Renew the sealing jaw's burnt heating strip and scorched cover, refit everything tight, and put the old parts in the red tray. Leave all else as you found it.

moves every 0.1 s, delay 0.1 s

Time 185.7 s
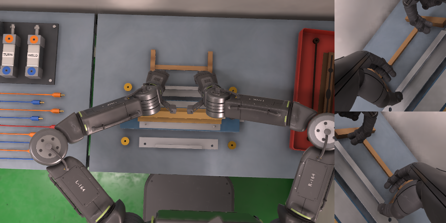C584 R526798304502600493477507597028t513519605i520560606m506560605r492534555l482532549e600728262 L493798305498600493471493404028t513481604i520440605m506441605r492466555l482467550e423732251

hold
hold
hold
R500508499t500503500i500498500m500497500 L500507500t500497500i500503500m500502500
R500515499t500505499i499496499m500498499 L499515500500500501500t500495499
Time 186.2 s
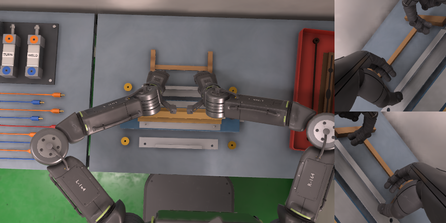C584 R526799304501600493477507597028t513519605i520559606m506560605r492534555l482532549e600729262 L493799305498600493471493404028t513481604i520440605m506441605r492466555l482467550e423732251

R500518499t500502500i500498500m500498500 L499518500t500498500i500502500
R500516499e495508503 L500515500t500497500i500502500m500502500
L500509499t500501500i499500500m500501500
R500504499 Lt500501500
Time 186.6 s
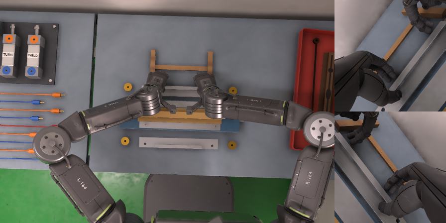C584 R526805304502600493477507597023t513521604i520557606m506558605r492534555l482532549e599732263 L493805305498600493472493404021t513477604i520443605m506443605r492466555l482467550e423735252

Li500499500m500499500
Rt500502500i500496500m500497500 Lt500498500i500503500m500503500
Rt500505500i500493500m500495500 Lt500496500i501505500m500505500
Rm500495500 Li500505500
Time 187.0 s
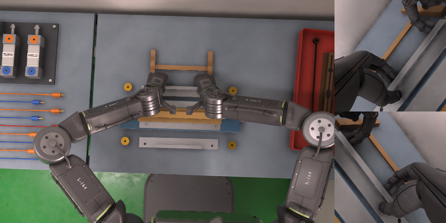C584 R526805304501600493477507597021t512522605i520555606m506556605r492534555l482532549e599732263 L493805305498600493472493404021t513478604i520444605m506445605r492466555l482467550e423735252

Rt500506500i500497500m500495500 Lt500496500i500505500m500505500
Rt500506500i499498499m500495500 Lt500496500i500501500m500505500
Rt500507500m500495500 Lm500505500
Rt501508499m500494500 Lt500496500m500505500
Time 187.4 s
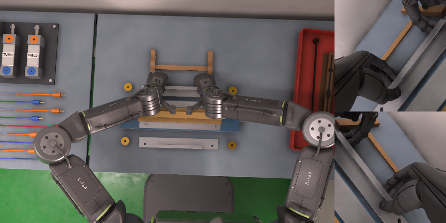C584 R526805304501600493477507597014t512525605i520553606m506550606r492534555l482532549e599732263 L493805305498600493472493404012t513474604i520447606m506451605r492466555l482467550e423735252

Rt501509499m500499499 Lt500495500m500500499
Rt500509499
Rt501505498i500497499m499496498 Lt500496499i499503499m499504498
Rt501509497i500494499m499492498r500500499 Lt501493497i499506498m499507498r500500498l500500499
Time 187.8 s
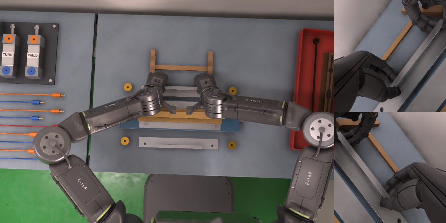C584 R526805304501600493477507597010t512529606i520553606m506550606r492534555l482532549e599732263 L493805305498600493472493404011t513472605i520447606m506450605r492466555l482467550e423735252

Rt501513495i499492498m499490497r500500497l501501498 Lt501488496i499508498m499509497l500500498
Rt501514495 Lr500500497
Lt501488496l501500498
Rr500500498l500500498 Lr500500498l501500498
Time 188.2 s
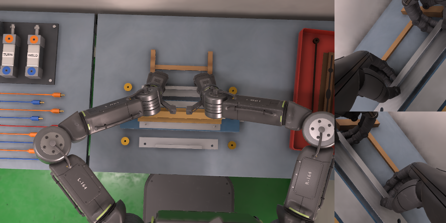C584 R526805304501600493477507597008t513529605i520552606m505548606r492534553l482533548e599732263 L493805305498600493472493404008t513472604i520449605m505453605r492466553l482467548e423735252

Rr500500498 Lr500500498
hold
Rr500500498l500501498 Lt500488496m500506498r500500498l500500498
hold
R501499499 L501498499
R501495499r500501498l500501498 L501494499m500506497r500499498l500499498
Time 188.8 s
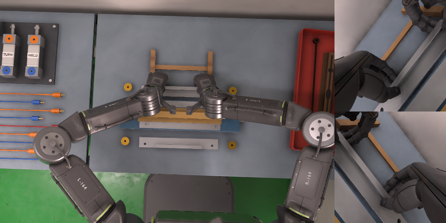C584 R526805304501600493477507597008t513529605i520552606m505548606r492534550l482534545e599732263 L493805305498600493472493404008t513472604i520449605m505453606r492467550l482467545e423735252

R501481498 L501481499e500488498
R500461497 L500461497e498479494
R500450491 L500450492e495474490
R500451483r500501499 L500450484r499499499l500499499
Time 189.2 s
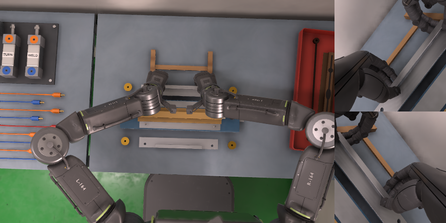C584 R526798304501600493477507597008t513529605i520552606m505548606r492535548l482535543e600729262 L493798305498600493472493404008t513472604i520449605m506453606r492466548l482466543e423732251

R500463474 L500463473
R500479464 L499479463
R500493464e504490495 L499493463
R500503472 L500503472
